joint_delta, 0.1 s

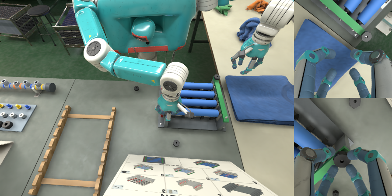R joints 85 2 -54 53 68 -99 159, 501 59 881, 0 -1 -100, -12 -99 1, 29, tips 0 -26 123, 19 0 122, 0 16 121, -21 0 123. L joints 96 98 -86 125 -73 83 -57, 359 376 976, 1 -1 -100, -22 -98 0, 38, tips 0 25 123, 26 0 123, 0 -26 123, -25 0 123. Torso joints 383. Base. Camera 787 -21 1417, -56 0 -83, 5 100 -3

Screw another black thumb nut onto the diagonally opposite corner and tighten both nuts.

R511535514558524467427499t500500500i502500500m500501499r499500499 L489388500453477478781499t500500500i500500500m500500500r499500500 B500500500
